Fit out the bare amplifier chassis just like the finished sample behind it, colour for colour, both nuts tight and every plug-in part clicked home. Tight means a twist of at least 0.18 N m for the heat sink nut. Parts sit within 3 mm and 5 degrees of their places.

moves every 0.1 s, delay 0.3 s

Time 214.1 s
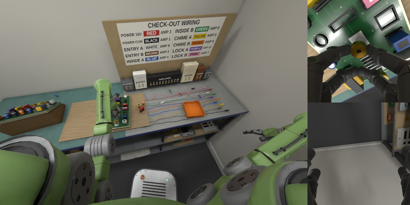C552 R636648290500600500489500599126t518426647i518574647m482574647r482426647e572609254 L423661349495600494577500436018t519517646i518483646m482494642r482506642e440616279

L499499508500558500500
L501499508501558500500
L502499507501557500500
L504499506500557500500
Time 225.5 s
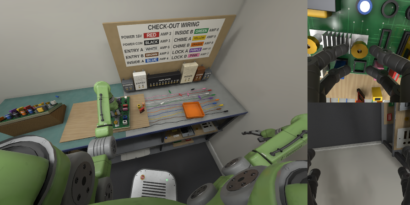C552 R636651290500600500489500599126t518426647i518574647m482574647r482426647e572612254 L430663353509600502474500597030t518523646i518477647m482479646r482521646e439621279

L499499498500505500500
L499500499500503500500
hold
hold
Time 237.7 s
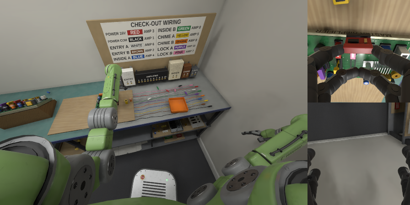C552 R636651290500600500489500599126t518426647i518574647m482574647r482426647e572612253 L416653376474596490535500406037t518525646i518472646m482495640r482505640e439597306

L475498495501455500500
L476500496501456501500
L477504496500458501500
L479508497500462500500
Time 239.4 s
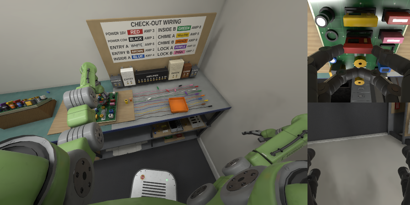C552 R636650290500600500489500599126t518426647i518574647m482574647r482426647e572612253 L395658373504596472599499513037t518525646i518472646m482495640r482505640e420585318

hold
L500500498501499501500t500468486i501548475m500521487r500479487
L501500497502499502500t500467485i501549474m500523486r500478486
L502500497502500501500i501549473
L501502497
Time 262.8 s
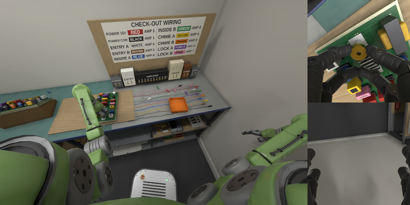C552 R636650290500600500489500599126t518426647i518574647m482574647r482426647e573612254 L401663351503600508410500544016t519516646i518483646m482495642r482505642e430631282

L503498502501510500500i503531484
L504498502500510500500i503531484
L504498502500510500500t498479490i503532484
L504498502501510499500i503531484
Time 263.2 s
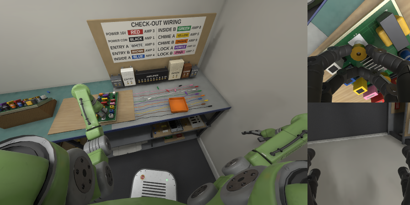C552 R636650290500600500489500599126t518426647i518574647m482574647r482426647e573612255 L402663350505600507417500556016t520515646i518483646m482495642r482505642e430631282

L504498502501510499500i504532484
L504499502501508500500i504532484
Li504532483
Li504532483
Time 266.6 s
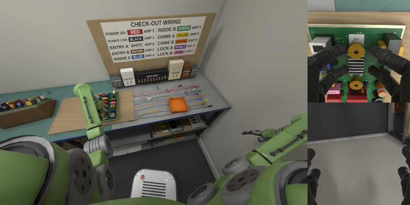C552 R636650290500600500489500599126t518426647i518574647m482574647r482426647e572612254 L400663352498600508402500482031t518523646i518476647m482476647r482524647e431628281

L502499500t500496500i500505500m500504500r500496500
L503499501t500490500i500511500m500510500r500490500
Lt500489500i500512500m500512500r500488500
Lt500498499i500506498m500505498r500495498
L500500499t500489494i500521490m500517492r500484492
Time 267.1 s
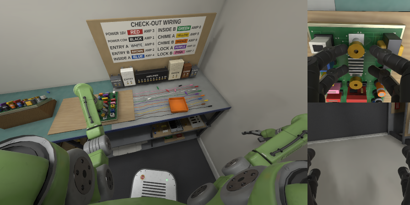C552 R636650290500600500489500599126t518426647i518574647m482574647r482426647e572612254 L401663353498600509402500483027t518521646i518478647m482478647r482522647e431628282

Lt500478487i500535479m500528482r500472482
Lt500473485i500539476m500531480r500469480
L499499499500501500500t500471484i500540475m500526483r500473483
L500499499500504500500t500471485m500526484r500474484
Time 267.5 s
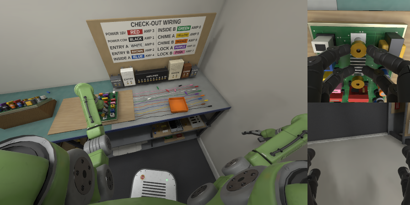C552 R636650290500600500489500599126t518426647i518574647m482574647r482426647e572612254 L401663353498600508401500483018t518517646i518483647m482493642r482508642e431628282

L501498499501507500500i500541475
L501498499501509500500
L501499499500509500500
L501499499500509500500
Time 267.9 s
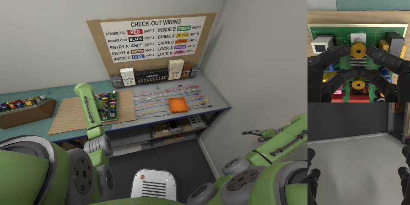C552 R636650290500600500489500599126t518426647i518574647m482574647r482426647e572612254 L401663353499600509401500487017t518516645i518483646m482495641r482505641e431628281

L501499499500509500500
L501499499500509500500
L501499499500508500500
L500499499500499500500
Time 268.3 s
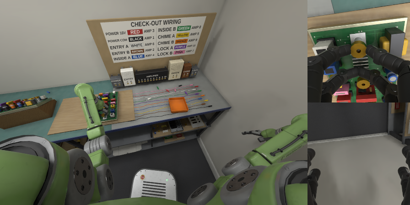C552 R636650290500600500489500599126t518426647i518574647m482574647r482426647e572612254 L402663353500600509400500500017t519516645i518483646m482495641r482505641e431629281

hold
hold
hold
hold
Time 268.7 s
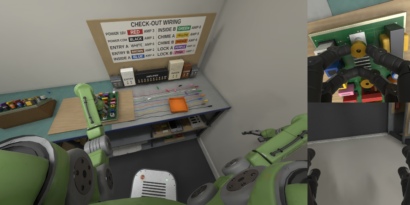C552 R636650290500600500489500599126t518426647i518574647m482574647r482426647e572612254 L402663353500600509400500503017t520516645i518483646m482495641r482505641e431629281

Lt499476488i501536480m500523486r500477486
Lt500489496i500516494m500510495r500490495
Lt500501500i500500501m500500501r500500501
Lt500501500i500499500m500499500r500501500
Lt500501500i500499500m500499500r500501500
Lt500501499i500498499m500499499r500501499
Lt500504500i500496500m500495500r500505500
Lt499512500i500490499m500484502r500516502
Lt499517501i500486500m500477504r500523504
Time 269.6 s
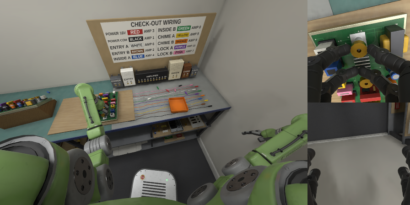C552 R636650290500600500489500599126t518426647i518574647m482574647r482426647e572612254 L402663353500600509400500504022t520519646i518480647m482493642r482508642e431629282

Lt499516501i500485500m500476504r500524504
Lt499508500m500483502r500517502
Lm500490501
Lt500501500r500505500
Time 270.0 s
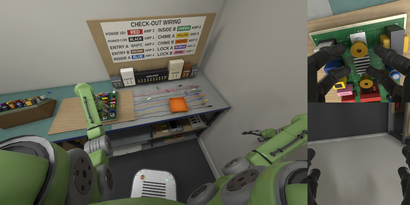C552 R636650290500600500489500599126t518426647i518574647m482574647r482426647e572612254 L402663353500600509400500504051t519535646i518468647m482472646r482528646e431629282

hold
hold
hold
hold
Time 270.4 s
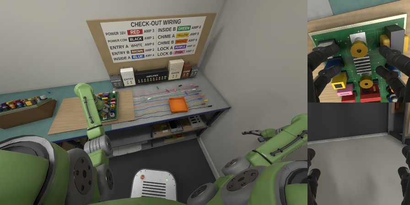C552 R636650290500600500489500599126t518426647i518574647m482574647r482426647e572612254 L402663353500600509400500504059t519538647i518462647m482463647r482538646e431629282

hold
L499498499
L500485496
L502470493
L504462489
L506462485
L506464486
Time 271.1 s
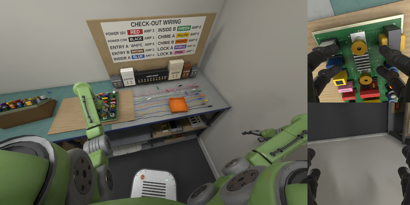C552 R636650290500600500489500599126t518426647i518574647m482574647r482426647e572612254 L402656352500600510400500504059t519538647i518462647m482463647r482538646e431625281

L504467490
L502478494
Le501482497
L499499499
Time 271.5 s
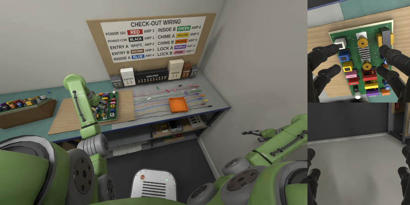C552 R636650290500600500489500599126t518426647i518574647m482574647r482426647e572612254 L405641347500600510400499504059t519538647i518462647m482463647r482538646e432613278

Re500501500 L499499499499500500500e501492499
hold
hold
L500500499
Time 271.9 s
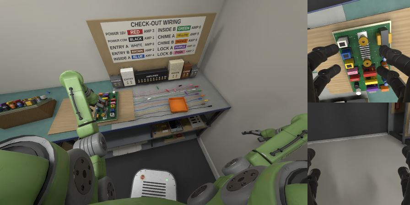C552 R636651290500600500489500599126t518426647i518574647m482574647r482426647e572613254 L405639346500600509400500504059t519538647i518462647m482463647r482538646e433609277

hold
hold
hold
hold
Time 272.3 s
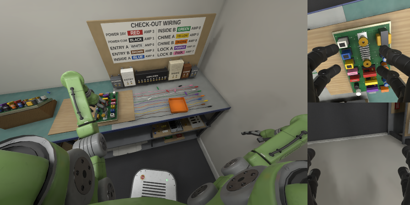C552 R636651290500600500489500599126t518426647i518574647m482574647r482426647e572614254 L405640346500600509400500504059t519538647i518462647m482463647r482538646e433609277

hold
hold
hold
hold
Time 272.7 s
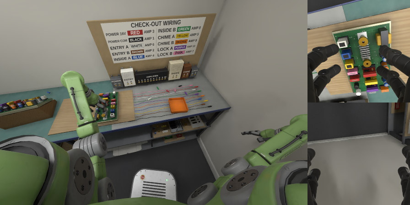C552 R636651290500600500489500599126t518426647i518574647m482574647r482426647e572614254 L405640346500600509400500504059t519538647i518462647m482463647r482538646e433610277

hold
hold
hold
hold
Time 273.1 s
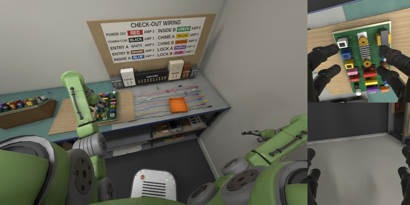C552 R636651290500600500489500599126t518426647i518574647m482574647r482426647e572614254 L405640346500600509400500504059t519538647i518462647m482463647r482538646e433610277

done
